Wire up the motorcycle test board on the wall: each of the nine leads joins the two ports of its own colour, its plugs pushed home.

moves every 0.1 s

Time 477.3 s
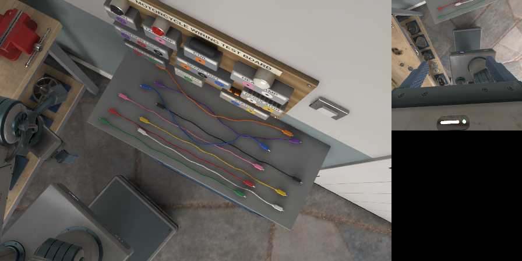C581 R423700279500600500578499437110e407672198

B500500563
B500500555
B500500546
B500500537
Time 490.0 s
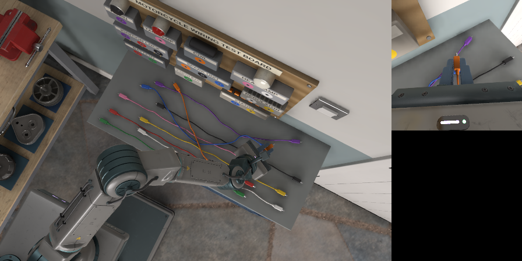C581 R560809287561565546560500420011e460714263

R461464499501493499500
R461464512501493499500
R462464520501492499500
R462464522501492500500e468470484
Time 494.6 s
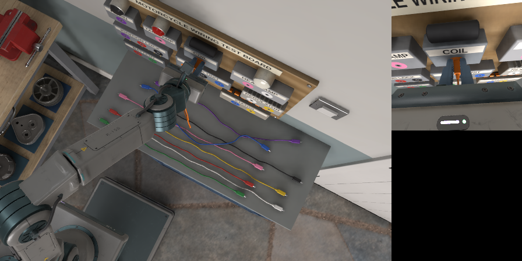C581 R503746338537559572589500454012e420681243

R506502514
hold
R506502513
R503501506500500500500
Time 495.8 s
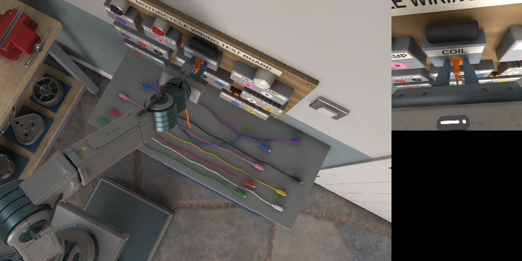C581 R503746338537559571589500454023e419681242

R500500500
R499499500
R497497494
R492494487
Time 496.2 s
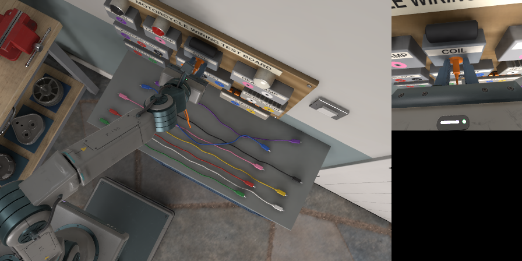C581 R503745337537559571589500454023e419680241

R485492473500499501500
R478491461500496501500
R474494453500493501500
R473499451499490500500
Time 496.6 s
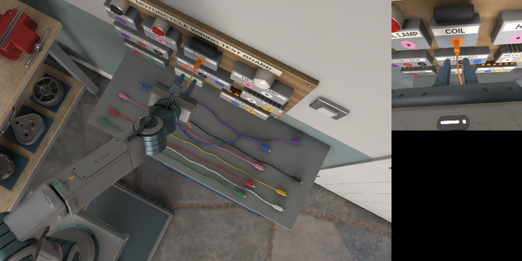C581 R496742325535559573590500457023e415675224

R472508453499488501500
R471517457498487501500
R473531468498487501500
R476544480499486501503
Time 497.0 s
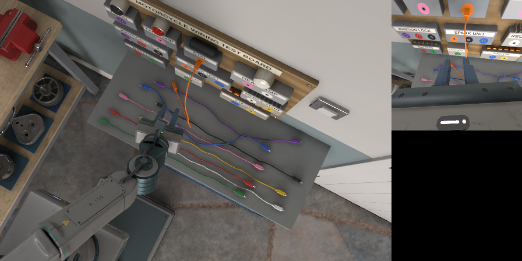C581 R484749305520561577597500475023e413673209

R481553493499487500500
R484555500498487500500
R485555502498487500500
R486555503499487500500
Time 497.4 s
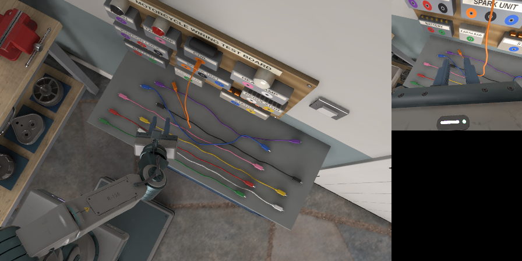C581 R477769303507563578600500491026e418675224

R487556504499488500500
R486556504498488500500
R486556503498487499500e525529553
R487555505498487499500e525533552
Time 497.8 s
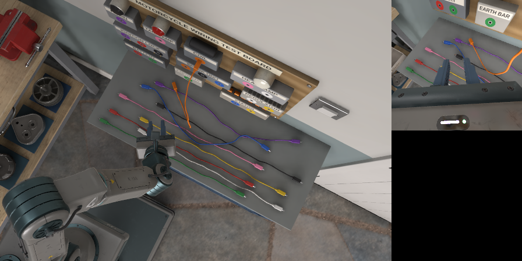C581 R470795305491564576599500512026e428685247

R492553513499487500500e525538550
R498549522499488500500
R507539532498488500500
R515527541498488499500
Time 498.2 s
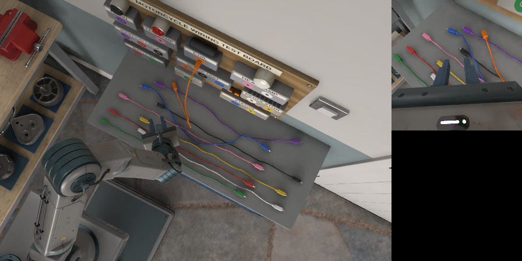C581 R469816314477566572595500530026e438701266

R522515546499491499500
R525507548499494500500e509528521
R525503548500497500500
R523502545
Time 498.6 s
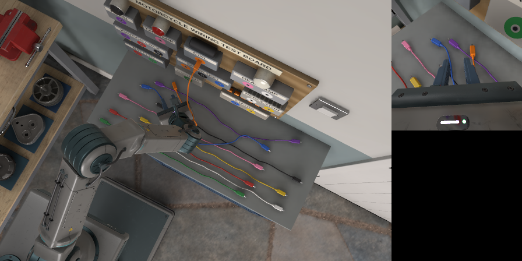C581 R478820333470567568592501540026e442714275

R519501534
R512500522
R506499510
hold
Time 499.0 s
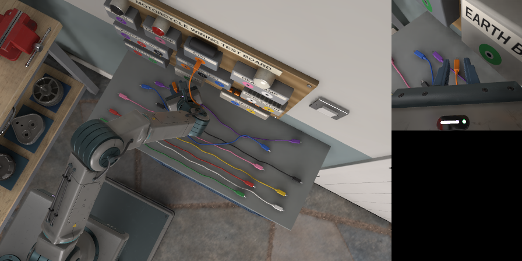C581 R484821344470567568592500540026e444719278

R501499500
hold
R499500501
R498505502500502500500
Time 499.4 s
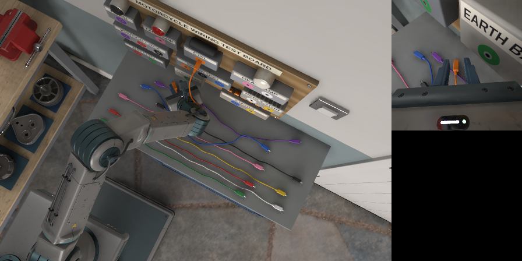C581 R484821344471567569592500539026e444719278

R497511503500505500500
R496517504499507499500
R496520505499508499500
R497519504500505500500
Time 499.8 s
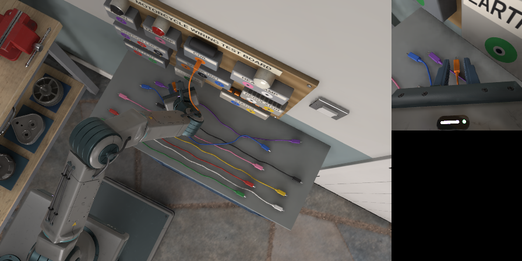C581 R482827346477567570595500531026e443721280

R499514501
R501507499
hold
R500500500
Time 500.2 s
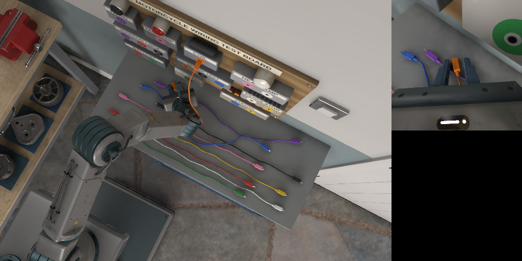C581 R482831346478567571596500530026e444724281

R500500500500500500474
hold
hold
hold
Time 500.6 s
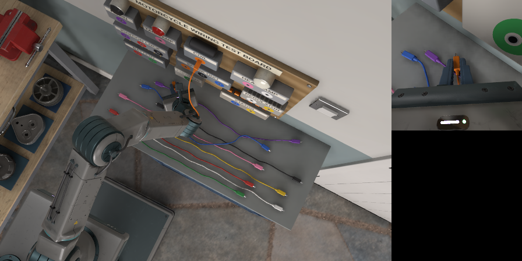C581 R482831346478567571596500530011e444724281

hold
hold
hold
R500492499
R498484496500501500500
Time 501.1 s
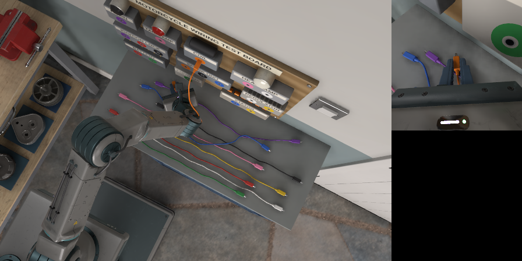C581 R482829346478567571596500529011e444723281

R491476484500503500500
R484473471501506500500e482465484
R480470462502510500500e478459479
R478470459502512500500e477458474
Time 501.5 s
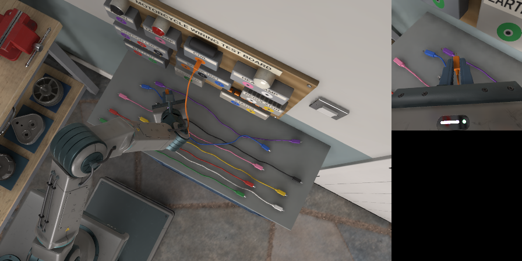C581 R475817333486566574598499519011e437709274

R479469458502512501500e478458469
R481468458502512501500e478460465
R484465460502512501500
R488461461501513500500
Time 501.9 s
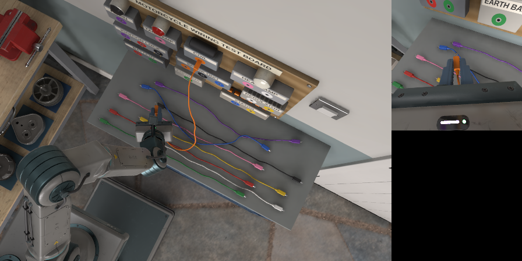C581 R468803316499563577600500501011e428692259

R493457464501513500500
R498454467502513500500
R505452476502513500500
R511452489502513500500
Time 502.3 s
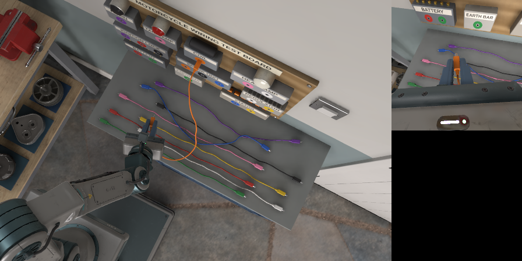C581 R469784304515562577598500482011e419677233

R520464513502513500500
R527479535501513500500
R530493549501513499500
R529497551502512499500
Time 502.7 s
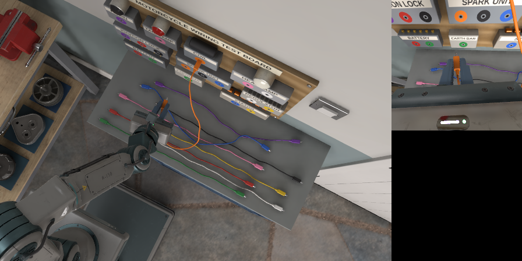C581 R478776316527560575594500466011e416676232

R527499549502511499500e500517545
R526499546501509499500
R519500535501505499500
R513500522501502499500
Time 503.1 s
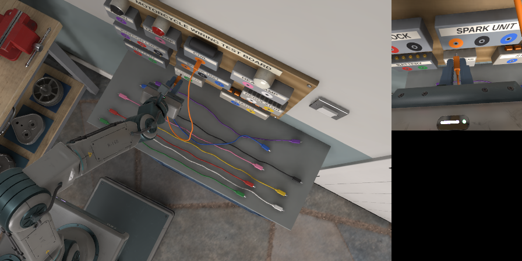C581 R488776335537559572589500454011e417683247

R507500509
R502500503
hold
hold
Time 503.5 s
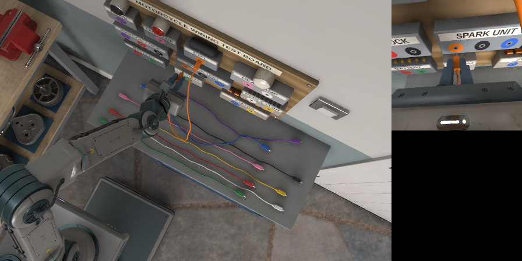C581 R489776337537558572589500454011e418684249

hold
hold
R502501505
R504502509
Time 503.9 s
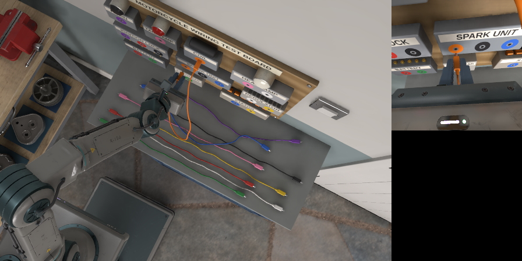C581 R489776338537558572589500454011e418684250

R505502510
R505500509
R504499508
R504499510501500499500
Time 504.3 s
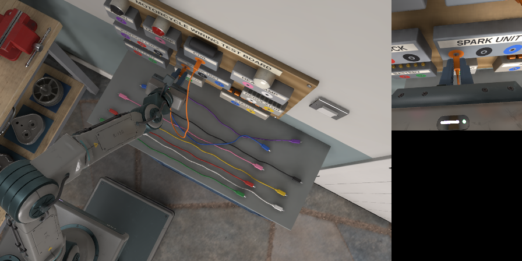C581 R491776341537559572589500454011e420686252

R505500512
R506500514502500499500
R507500517
R507500518503499499500
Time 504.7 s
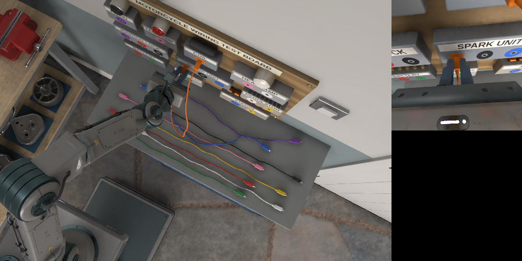C581 R492776342538558572588500453012e421687253

hold
R506501517
hold
hold
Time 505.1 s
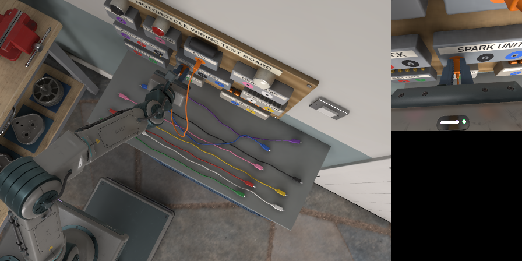C581 R492776344538557573589500454011e421687254

R502501506500500500500
R500501500499500501500
R499501499
R499501499
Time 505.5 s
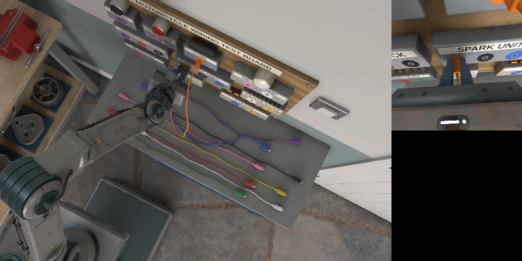C581 R492776344538558572589500454011e421687253

hold
R500501499
R500501499499500500500
hold
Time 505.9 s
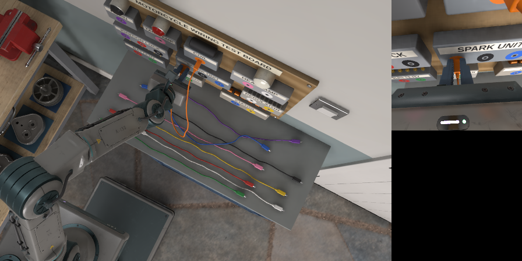C581 R492776344538558572589500454011e421687253

hold
R500501499499500500512
hold
hold
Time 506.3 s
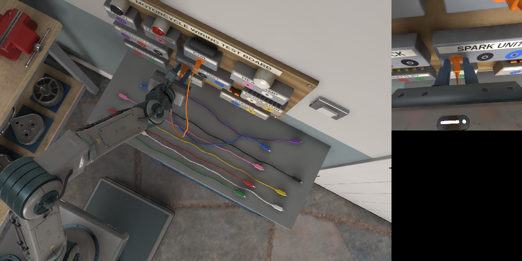C581 R492776343538559572589499454023e421687253

hold
R500499499
R496496494
R492493486
R485491473500502500500
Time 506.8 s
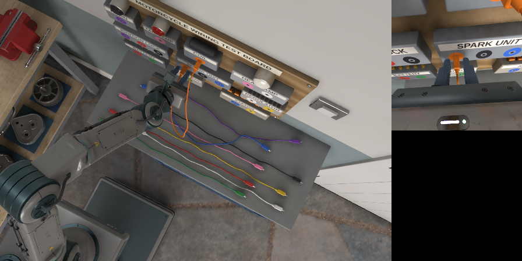C581 R491775341538559571589499454023e420685250

R480492462500504501500
R478495458500507501500
R479498459500510500500
R480500463499512500500
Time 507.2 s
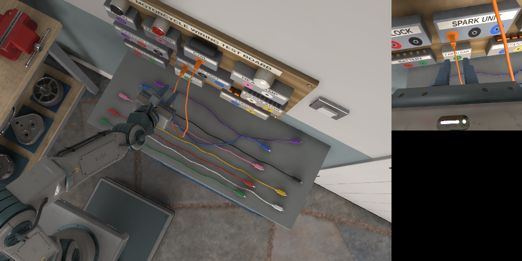C581 R483773324544559568584500446023e410679239

R483500468498512501500
R486499471499511501500
R488499473499510501500
R489502468498511501500
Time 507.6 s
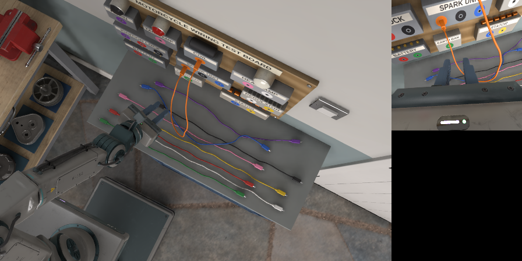C581 R476772311553561559575500433023e400676231

R492506458497514502500e468501490
R502509454498517502503e472503498
R522515459499518501500e489506517
R539520468499519500500e504511537
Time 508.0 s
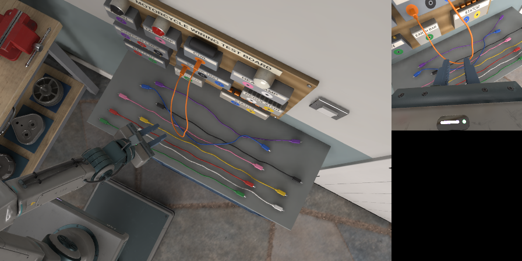C581 R476775296561564547561500420026e390677231

R547523478500518500500e512516549
R548522484500517499500e517521553
R549522485500517499500e523524552
R551523484500518500500
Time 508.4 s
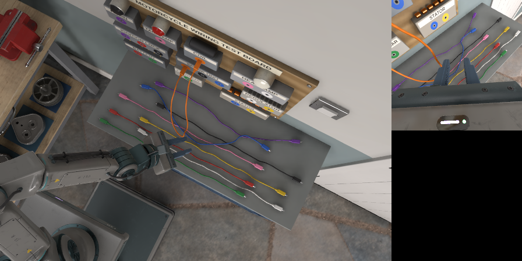C581 R495785287572563529538500408026e397685252

R552524484500519501500
R552523484500518501500
R551523484500518501500
R551522484500518501500
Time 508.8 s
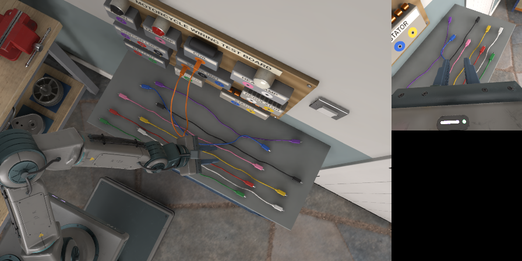C581 R520796280576564507509500400026e411698270

R550522485500518501500
R550523487500518501500
R550524491500517501500
R549524499500517501500
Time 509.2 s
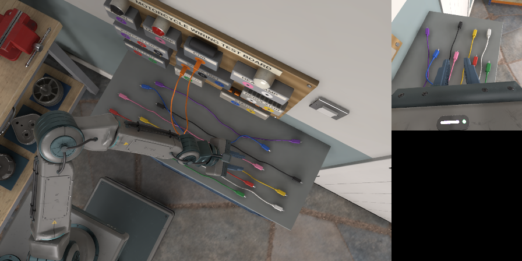C581 R541806275574566487483500402026e425717284

R546524510501517501500
R541524522501516500500
R534523531500512500500
R527521535500508500500
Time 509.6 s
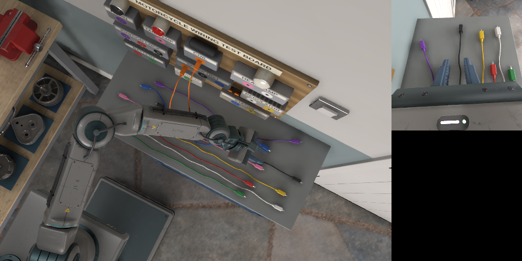C581 R558817282568567470461500408026e436745293

R518515528500504500500
R510509519
R504503510
hold
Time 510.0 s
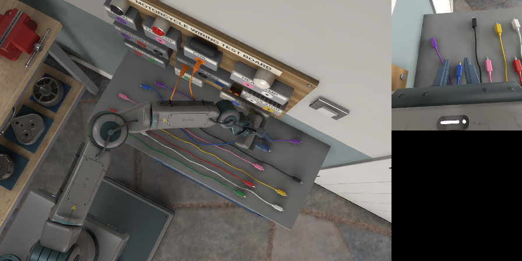C581 R564822291567567468457499410026e442756293

hold
hold
hold
R500500500
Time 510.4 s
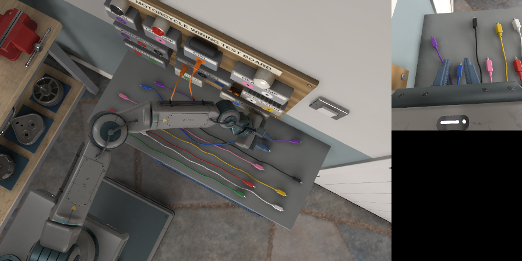C581 R564822291567567468457500410026e442755293

hold
R500502500
R499508499
R498515499500501500500
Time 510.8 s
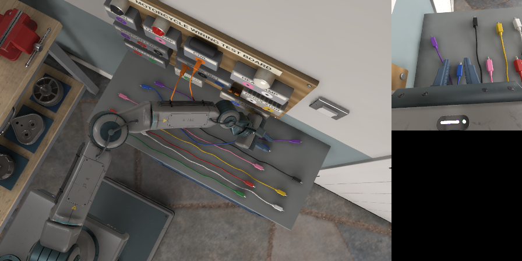C581 R564822291567567468457500410026e442756293

R498521499
R498522499
R499518499
R500511500
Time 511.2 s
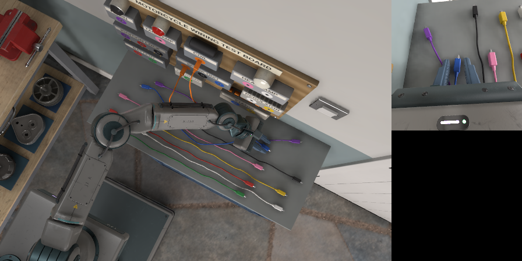C581 R563831290567567467456500410026e442762293

R500505500
hold
R500499500501500500474
hold
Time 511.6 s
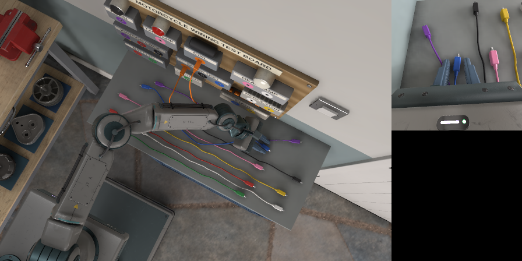C581 R563833290567567467456500410026e442762293

R500500500500500500500
hold
hold
hold
R500493500
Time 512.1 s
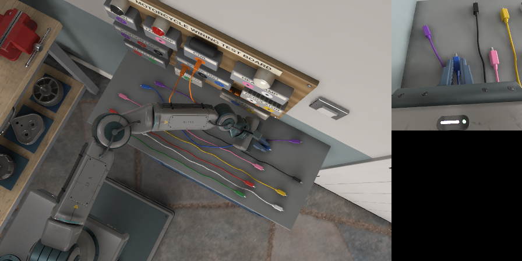C581 R563833290567567468456500410011e442762293

R499485500500498500500
R498478501500493500500
R496476502500487500500
R493477503500483500500
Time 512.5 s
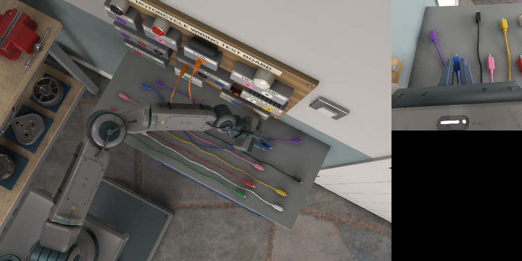C581 R562825291570567475466500406011e440752293

R490480503500481500500
R488483504499481500500
R486485505499481500500
R484488506500481500500
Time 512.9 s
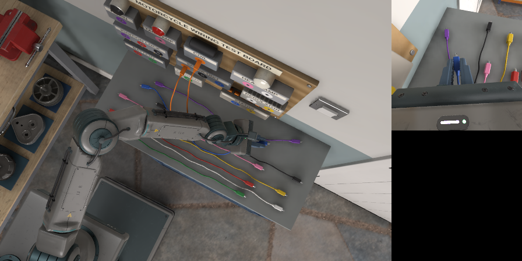C581 R557817293574567494493500400011e439731287

R483490507500481500500
R482492507500481500500
R481493508500481501500
R480494508500481501500
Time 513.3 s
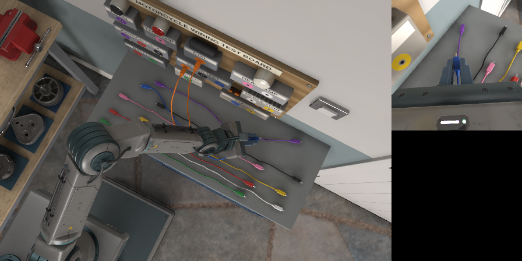C581 R549813296573566515521500402011e444713274

R480495509500481500500
R480495509501480500500
R480495509501480501500
R480494509500481501500
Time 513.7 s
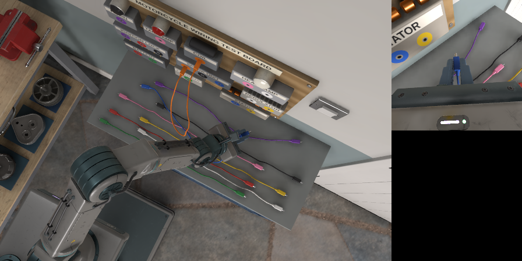C581 R541810300566566536547500412011e451703259

R480495510500481500500
R480495511500480500500
R482495512501480501500
R484495514501481501500
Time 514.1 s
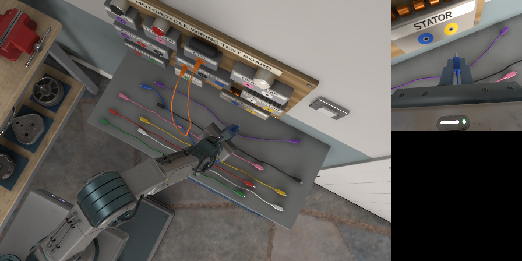C581 R534808304556566551568499426011e457698246

R486496516500481500500
R490497520500481500500
R496498521500483501500
R502499519500489501500
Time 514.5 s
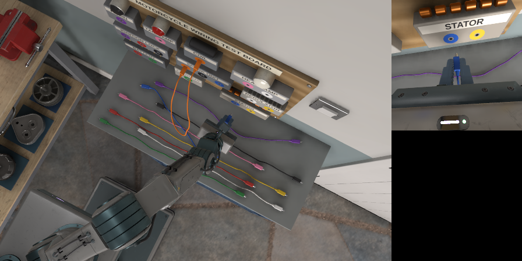C581 R528806312538565565586500449011e465699236

R505499516500494500500
R503500511
hold
hold
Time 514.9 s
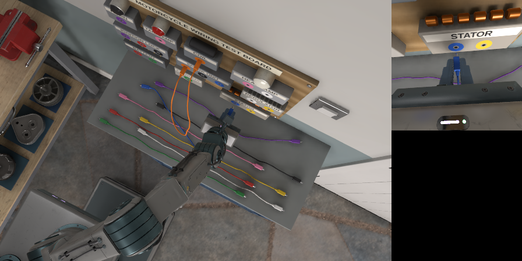C581 R530806317535565567589500454011e469702234

R500499500
hold
R503498504
R505498508
R505499510
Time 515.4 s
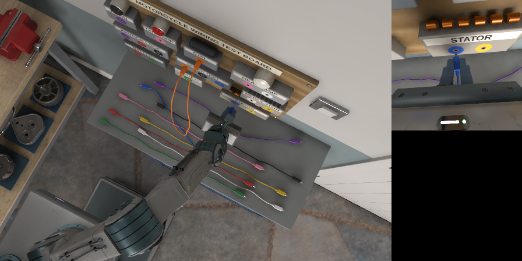C581 R531805318535565567589500454011e470703234

R505500509
R504499509e503504504
R504499511501500500500e502505506
R505499513502499499500
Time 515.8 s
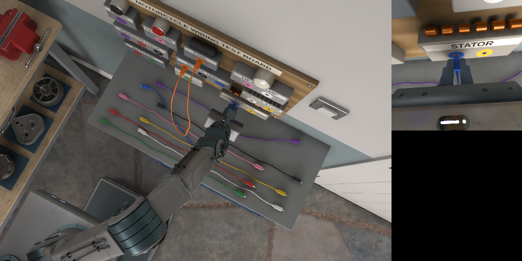C581 R532805321535566566589500454011e471705234

R505499516503499499500
R505499517
R506499521503499498500
R507499521504499498500
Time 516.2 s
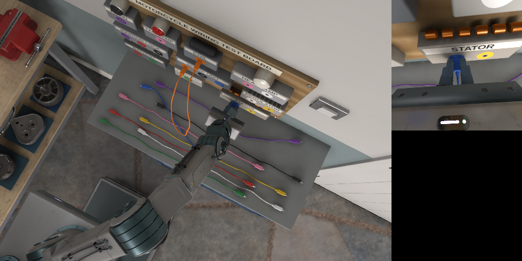C581 R533805322535566567589500454012e472706235

R505499519
hold
hold
R502500507501499500500
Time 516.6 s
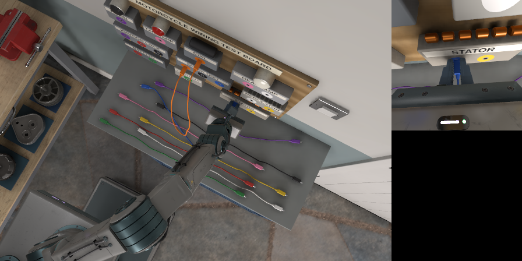C581 R533805323535565567589500454012e472706236

R500501500500500501500
R499501499
R499501499
R500501499
